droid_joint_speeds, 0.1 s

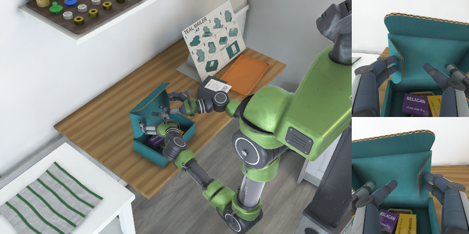R joints -14 5 94 70 -46 30, 674 13 1063, 94 29 -20, 29 -96 -3, 54, tips 0 -36 145, 12 36 147, -12 34 147. L joints -3 -5 106 62 -39 37, 652 139 1063, 98 4 -21, 5 -100 2, 54, tips 0 36 145, 12 -36 147, -12 -34 147. Torso joints 716. Base. Camera -238 852 2221, 50 -49 -71, -70 -71 0

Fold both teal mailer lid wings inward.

[0.01, 0.00, 0.04, -0.11, 0.00, 0.12, 0.60, 0.000, 0.028, -0.001, 0.000, 0.000, 0.000, 0.000, 0.000, 0.000, 0.03, 0.01, 0.01, -0.02, 0.01, 0.04, 0.60, 0.000, -0.023, 0.000, 0.000, 0.000, 0.000, 0.000, 0.000, 0.000, 0.000, 0.000, 0.000, 0.00]
